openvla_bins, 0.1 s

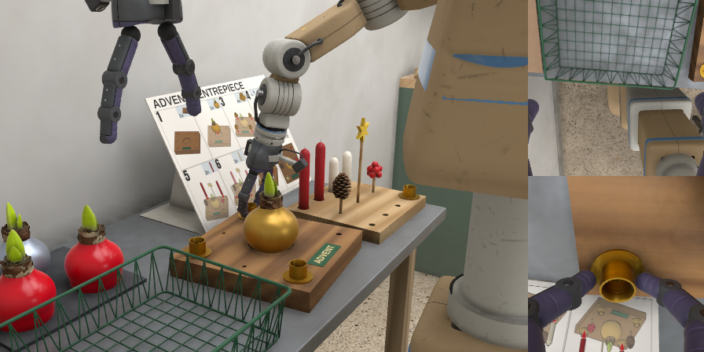R -26 62 1119, -23 88 41, -46 27 -85, 32, tips 0 -25 146, 0 24 147. L -120 -66 611, 0 95 31, 46 -28 84, 126, tips 0 75 146, 0 -74 147. Base. Camera 464, 0 -95 -31

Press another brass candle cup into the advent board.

131 121 125 128 128 128 96 128 128 128 128 128 128 128 128 128 128 128 128 255 128 128 128 128 128 128 128 128 128
